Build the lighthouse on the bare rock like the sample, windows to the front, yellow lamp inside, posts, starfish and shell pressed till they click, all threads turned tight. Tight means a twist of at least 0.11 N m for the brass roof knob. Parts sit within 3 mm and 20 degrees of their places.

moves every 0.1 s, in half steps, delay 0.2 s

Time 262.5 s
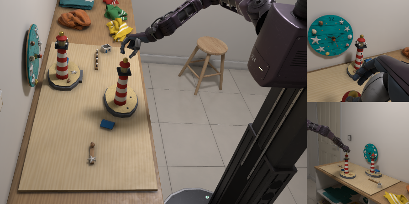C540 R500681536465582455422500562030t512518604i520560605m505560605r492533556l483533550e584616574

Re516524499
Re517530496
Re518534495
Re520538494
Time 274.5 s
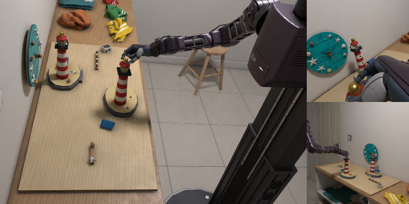C540 R500689536436552444434500575016t512519604i513559605m506536562r492534556l482532549e608655558

hold
Rt500505500i500495500
Rt500504500i500499500
Rt500502500i500498500
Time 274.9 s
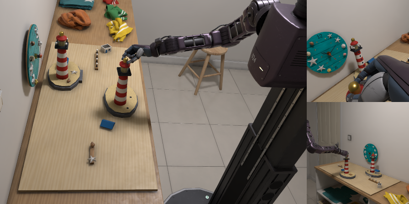C540 R500689536436552444434500575010t513523604i513556606m506536562r492534556l482532549e608655558

Rt501506498i501491497m500500499r499500499l500501500
Rt501513496i502484495m500500497r499500497l500501498
Rt501517493i503480492
R501500497500502500500i503481493m500500497l501500498
R502500496500514500500t502518494m500500497r500500498l501500498
R505498497500526500500t502517494i503481493r500500498e512538459
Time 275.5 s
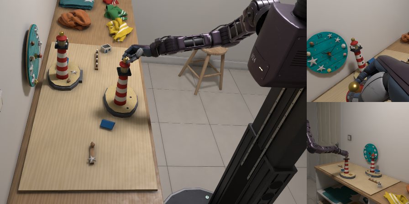C540 R500689536436552444434500575006t513526604i513553605m506536560r491534553l482533548e608655558

R507498496502536499500m500500497r500500498l500500498
R506498494502538499500
R506500494500540500500m500500497r500500498l500500498
R507500496500536500500
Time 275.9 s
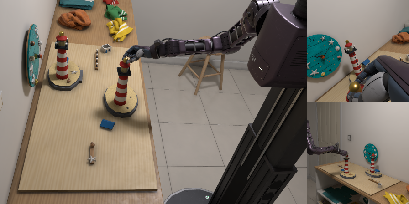C540 R500689536427553456448500586005t513527604i513553605m506536556r491534551l482533546e610664548

R508498497500524500500
R506498498500512500500t501512496i502486495m500501499r500500499l500501499
Rt500504499i501495499m500501500l500501500
Rt500499500i500501500m500500501r500500501l500500501
